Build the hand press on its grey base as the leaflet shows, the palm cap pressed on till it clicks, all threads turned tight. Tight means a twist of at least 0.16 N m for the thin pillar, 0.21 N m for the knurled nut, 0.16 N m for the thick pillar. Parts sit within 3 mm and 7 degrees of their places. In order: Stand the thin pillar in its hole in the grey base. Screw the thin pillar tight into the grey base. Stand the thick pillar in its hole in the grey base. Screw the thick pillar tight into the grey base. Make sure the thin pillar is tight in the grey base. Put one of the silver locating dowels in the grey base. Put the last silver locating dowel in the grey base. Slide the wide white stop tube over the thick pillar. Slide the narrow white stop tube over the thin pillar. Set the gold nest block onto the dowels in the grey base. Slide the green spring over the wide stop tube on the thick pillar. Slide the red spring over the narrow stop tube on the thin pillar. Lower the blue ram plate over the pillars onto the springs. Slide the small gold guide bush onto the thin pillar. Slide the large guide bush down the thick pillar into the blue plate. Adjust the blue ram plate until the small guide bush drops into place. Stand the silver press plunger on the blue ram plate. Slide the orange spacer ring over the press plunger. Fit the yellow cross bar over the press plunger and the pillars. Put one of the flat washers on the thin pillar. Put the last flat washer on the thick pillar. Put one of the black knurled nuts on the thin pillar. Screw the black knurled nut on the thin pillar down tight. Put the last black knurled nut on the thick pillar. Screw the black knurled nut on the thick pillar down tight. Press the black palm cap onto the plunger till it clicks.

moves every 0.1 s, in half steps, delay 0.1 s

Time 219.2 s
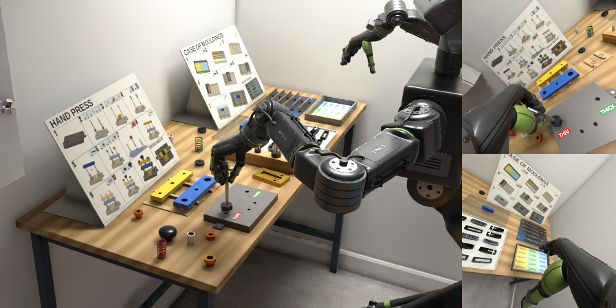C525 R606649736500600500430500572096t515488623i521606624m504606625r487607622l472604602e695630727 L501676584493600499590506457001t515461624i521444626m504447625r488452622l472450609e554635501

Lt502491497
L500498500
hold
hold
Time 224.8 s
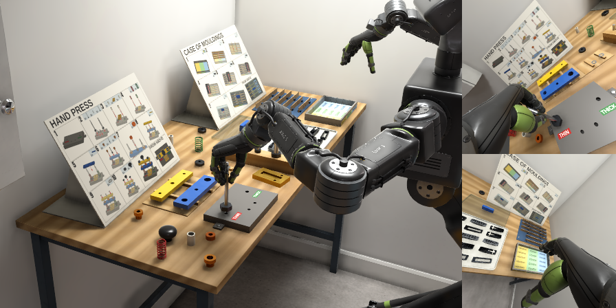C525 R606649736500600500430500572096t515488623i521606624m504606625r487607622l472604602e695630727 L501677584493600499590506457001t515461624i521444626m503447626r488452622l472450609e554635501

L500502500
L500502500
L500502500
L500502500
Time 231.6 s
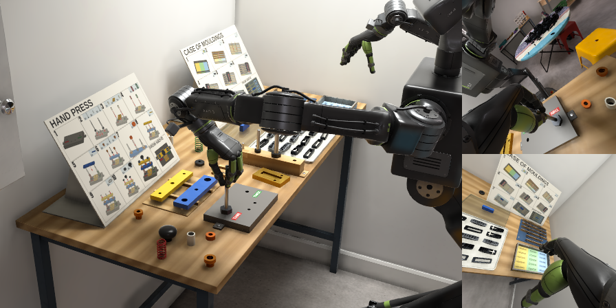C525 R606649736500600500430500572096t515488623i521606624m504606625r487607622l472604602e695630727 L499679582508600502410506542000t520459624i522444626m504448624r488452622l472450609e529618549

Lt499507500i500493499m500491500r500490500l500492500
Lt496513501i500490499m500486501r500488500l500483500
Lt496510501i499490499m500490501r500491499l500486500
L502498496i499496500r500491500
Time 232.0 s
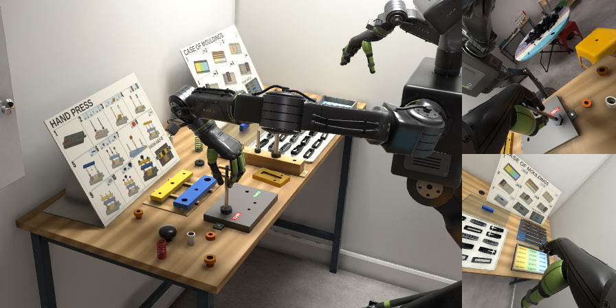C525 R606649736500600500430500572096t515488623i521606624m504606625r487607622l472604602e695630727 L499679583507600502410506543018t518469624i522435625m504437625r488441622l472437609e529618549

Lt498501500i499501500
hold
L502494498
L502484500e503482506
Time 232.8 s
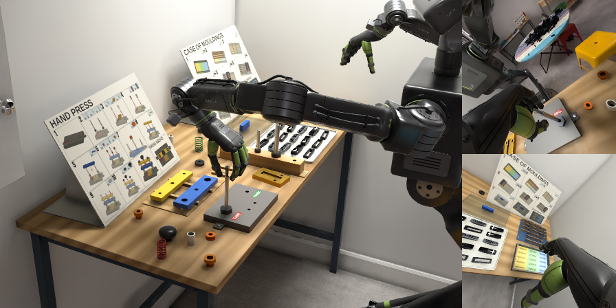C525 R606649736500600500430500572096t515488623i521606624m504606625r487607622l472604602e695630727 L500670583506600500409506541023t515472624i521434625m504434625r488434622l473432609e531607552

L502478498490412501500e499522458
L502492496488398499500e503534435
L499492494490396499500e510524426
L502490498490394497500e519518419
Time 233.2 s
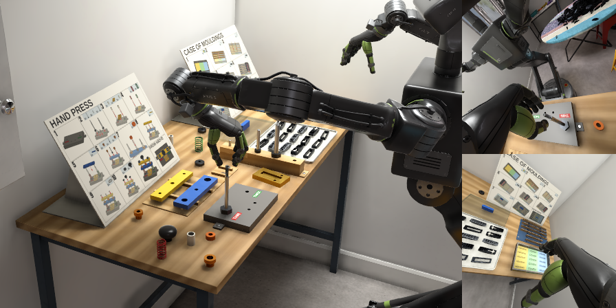C525 R606649736500600500430500572096t515488623i521606624m504606625r487607622l472604602e695630727 L500665583506600497402505480023t515472624i521434625m504434625r488434622l473432609e532611540

L502490498489394495500e526516414
L502490498491396493500e532520412
L500490496493396491500e542514411
L500490496495396491500e549506414
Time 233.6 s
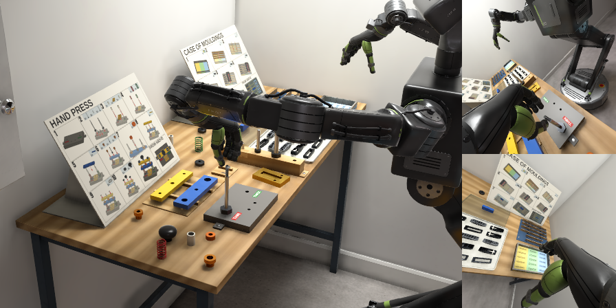C525 R606649736500600500430500572096t515488623i521606624m504606625r487607622l472604602e695630727 L500663583513599496444504417023t515472624i521434625m504434625r488434622l473432609e539615522

L502490496497394490500
L502492496499394488500
L502492496503398488500
L502492496505404489500e557514439
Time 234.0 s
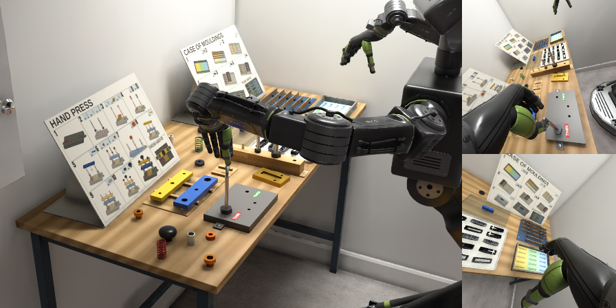C525 R606649736500600500430500572096t515488623i521606624m504606625r487607622l472604602e695630727 L500662583521598506519502402023t515472624i521434625m504434625r488434622l473432609e551617506

L504492496505410489500
L504492498505414489500
L504494498507418491500
L504494498507418495500e524530477
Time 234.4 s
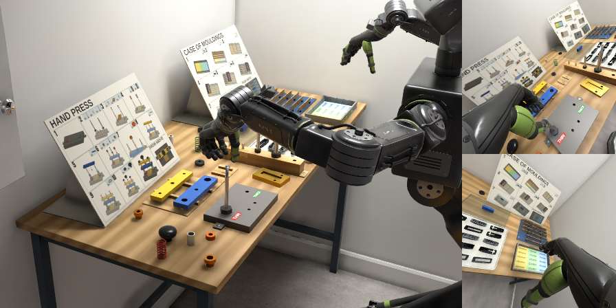C525 R607649736500600500430500572096t515488623i521606624m504606625r487607622l472604602e695630727 L501660583517596523575502434023t515472624i521434625m504434625r488434622l473432609e560621497

L504494496507416495500
L502494496509416495500
L502492500510422497500
L502494500508430497500
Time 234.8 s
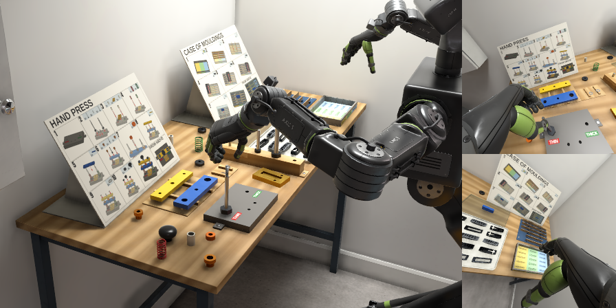C525 R607648736500600500430500572096t515488623i521606624m504606625r487607622l472604602e695630727 L501659583502593536599502488023t515472624i521434625m504434625r488434622l473432609e561623496

L502496500506452497500
L500498500
hold
hold
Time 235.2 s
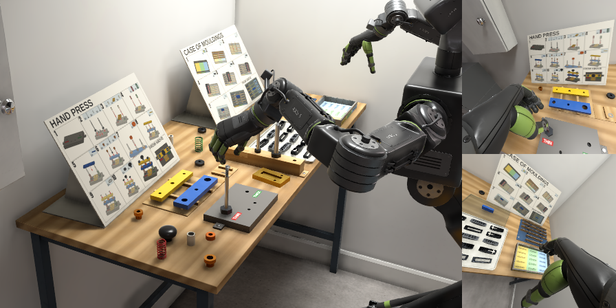C525 R607649736500600500430500572096t515488623i521606624m504606625r487607622l472604602e695630727 L501658583493592538599501516023t515472624i521434625m504434625r488434622l473432609e559621497

hold
Lt500502500i500497501m500501499
Lt499512502i499485503m501511491r500507496l501502499
Lt500526502i497472502m502521473r502522480l504516492
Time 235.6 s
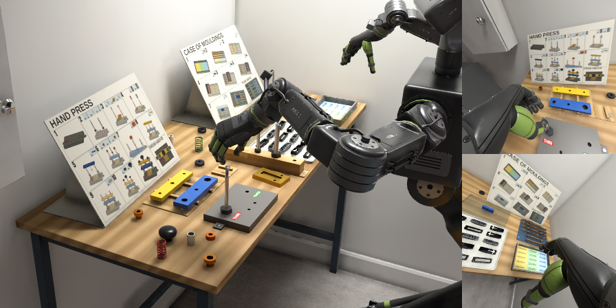C525 R607649736500600500430500572096t515488623i521606624m504606625r487607622l472604602e695630727 L501658583493592538599501516026t515475625i521429627m504438623r488435621l473432609e559621497

Lt500534499i495467498m502520459r502525462l506526477
Lt500529496i495475495m502508464r500518456l505525460
L500498500m501500480r500505469l503513463
Li499495498m500501492r501498485l500503475
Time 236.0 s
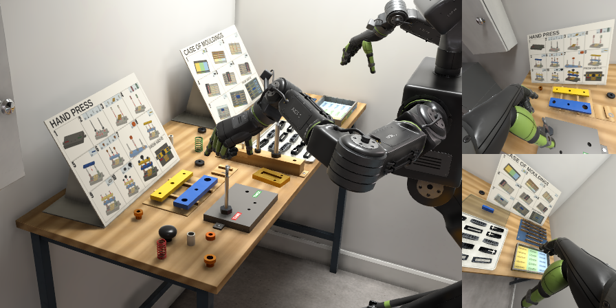C525 R607649736500600500430500572096t515488623i521606624m504606625r487607622l472604602e695630727 L501658583493592538599501516069t515510623i515397625m506455579r489461574l479462571e559621497

Lm500501495r500499493l500500490
Lr501499496l500500496
hold
Lt501498501i500501500r500500498l501499499
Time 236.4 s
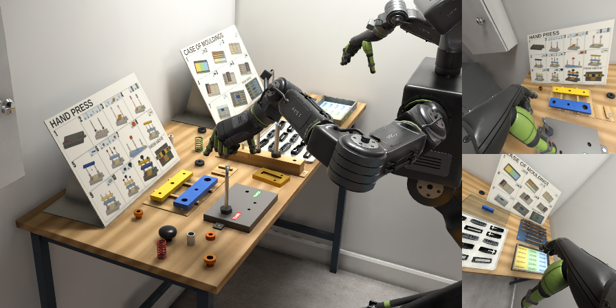C525 R607649736500600500430500572096t515488623i521606624m504606625r487607622l472604602e695630727 L501658583493592538599501516070t515512623i515398625m506456575r490459567l478462560e559621497

L498512498t501482502i500512501
L498534498502498498500i500511500
L498554496
L498568498t500490500i500507499
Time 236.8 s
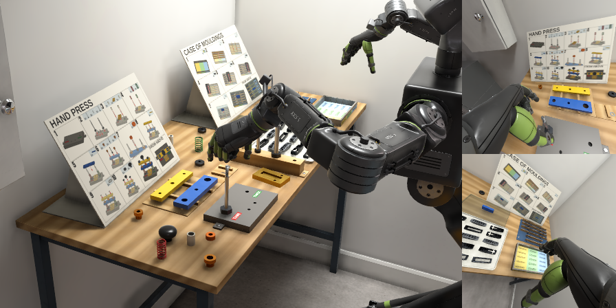C525 R607649736500600500430500572096t515488623i521606624m504606625r487607622l472604602e695630727 L501664583494592539599500516047t516495625i515410626m506456575r490460566l479461560e559623497

L498574498t499488500i500511500
L498576498t500488500i500513500
L500572498t500490500i500511500
L500564500t500498500i500504500m500500499l500500499
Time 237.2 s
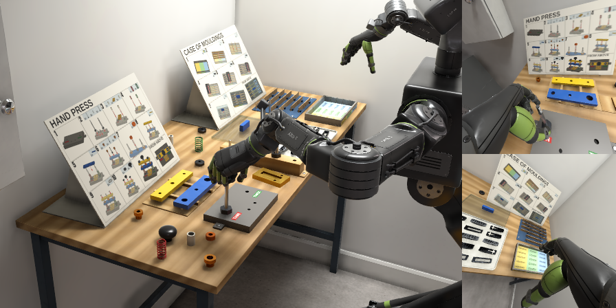C525 R607649736500600500430500572096t515488623i521606624m504606625r487607622l472604602e695630727 L501680582494592539599499516028t515483625i515423625m506456575r490460566l479461560e559626497

L500550500t500499500i500503500m500500499l500501500
L498534500t500501500m500501500
L498520500t500496499i500506499m500500499r500500499l500500499
L500510500t500499500i500501500m500500501r501500500l500499500
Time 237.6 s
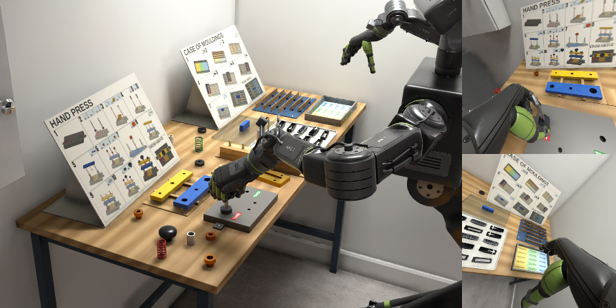C525 R607649736500600500430500572096t515488623i521606624m504606625r487607622l472604602e695630727 L501689583494592539599499516024t515481625i515427625m506457574r490460566l479461559e557627498

Lt500494499i500505499m500500499l500499499
Lt499500500i500498500m500500501r500500501l501500501
hold
Lt500502500
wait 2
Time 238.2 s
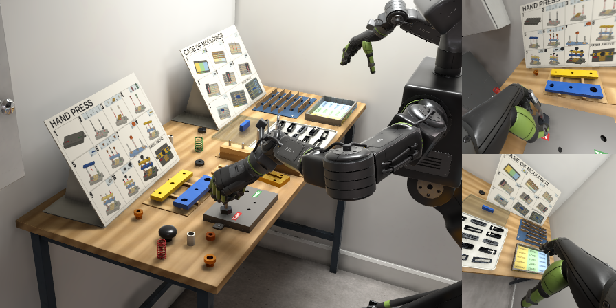C525 R607649736500600500430500572096t515488623i521606624m504606625r487607622l472604602e695630727 L501689583494592539599499516023t515480624i515427625m506457574r490460566l479461560e557627498

L500510498498494502500
L502520496498490502500
L502528498500492500500e491512507
L502530498500492500500e489516509
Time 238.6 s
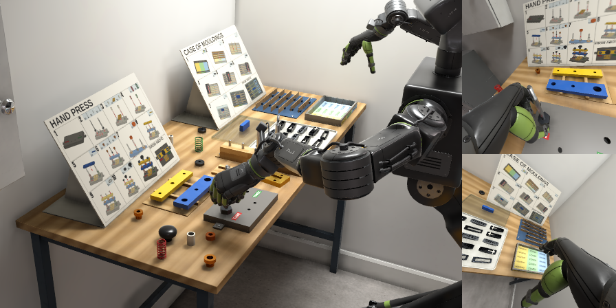C525 R607649736500600500430500572096t515488623i521606624m504606625r487607622l472604602e695630727 L501693582492592538598500521023t515480624i515427625m506457574r490460566l479461560e556628500

L502530498e493514505
L500522498
L500512498
L500502500
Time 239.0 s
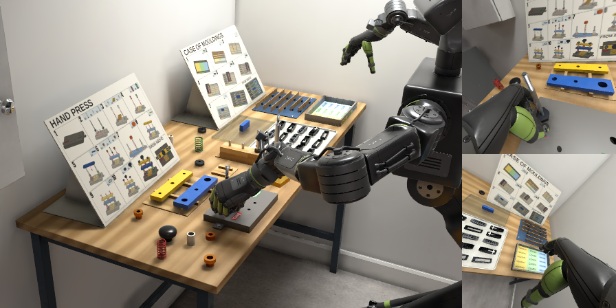C525 R607649736500600500430500572096t515488623i521606624m504606625r487607622l472604602e695630727 L501698582491592538597500523023t515480624i515427625m506457574r490460566l479461560e555630500

hold
hold
L500498500500502500500t500495500i500503500
hold
L498498500500504500500i500504500
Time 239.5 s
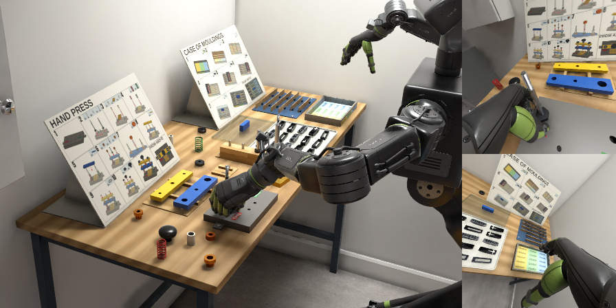C525 R607649736500600500430500572096t515488623i521606624m504606625r487607622l472604602e695630727 L501698582491592538598500522019t515476624i515428625m506457574r490460566l479461560e555630500

L498500500500506500500t500496500i500503500
L498500500500510500500i500503500
L498500500500520500500t500497500i500503500
L498498498500540498500t500501500i500503500
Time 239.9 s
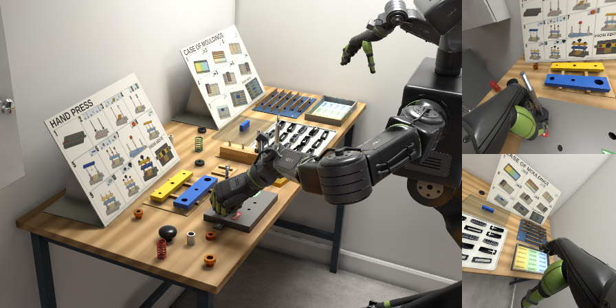C525 R607649736500600500430500572096t515488623i521606624m504606625r487607622l472604602e695630727 L501698582495592538599500513014t515474624i516432625m506457574r490460566l479461560e556630499

L496500498500558498500i500503500
L494498499500560500500t500496499
L494498501500556502500t500487497i501511497m500500497r500500497l500500498
L496498502500552500500t501478494i502519494l500500497
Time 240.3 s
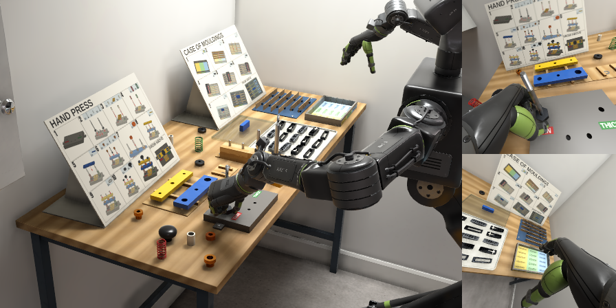C525 R607648736500600500430500572096t515488623i521606624m504606625r487607622l472604602e695630727 L501698582511592537596499473014t516473624i515433625m506457574r490460566l479461559e559631496

L496498502500550500500t501477493i503521493m500500497r500500497
L496498502500548500500t502481495i503518495m500500497r500500497l501500497
L496498502500550502500t502479494i503519494m500500497r500500497
L496498504500554500500t502477492i503520493m500500497r500500497l501499498
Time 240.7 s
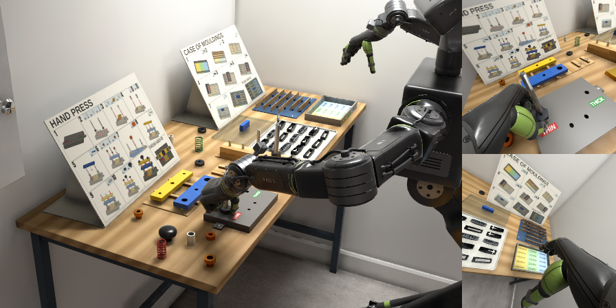C525 R607648736500600500430500572096t515488623i521606624m504606625r487607622l472604602e695630727 L500698582523592530581499441012t515472624i515434625m506456569r490460562l479461556e556630499

L496498504502562500500m500500497r500500497l500500498
L497498506502576500500m500500497l500500498
L497496510502590502500t502478493m500500497r500499497l500500498
L497496512500602502500
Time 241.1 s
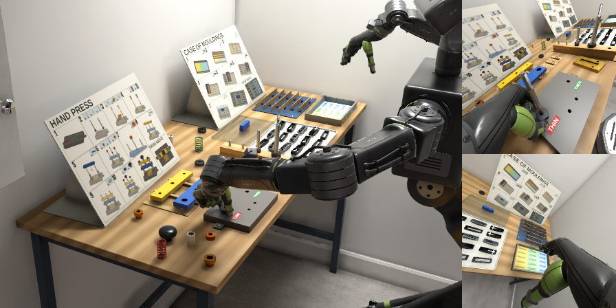C525 R607648736500600500430500572096t515488623i521606624m504606625r487607622l472604602e695630727 L500699582536592515539500408012t515472624i515434625m507456566r490460559l479460553e546632509

L500496514500608500500m500499498l500499498e422514614
L504496514500608500500e430508625
L506496513500604500500m500499498r499499499l500499499e446506625
L507496509498580500500
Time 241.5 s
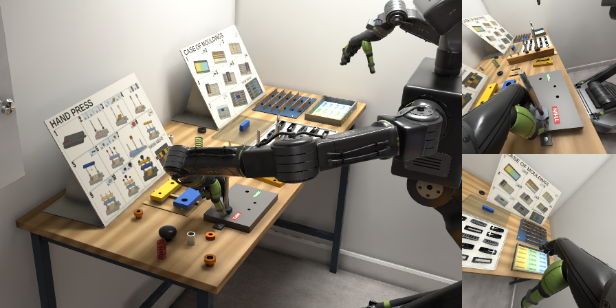C525 R606648736500600500430500572096t515488623i521606624m504606625r487607622l472604602e695630727 L499699583536592487464500407012t516473624i515435625m507455564r490459557l478459551e532634533

L507496507498554498500
L507496505498540498500t500477492r500499499l500499500
L507496505498536500500
L507496505498536500500
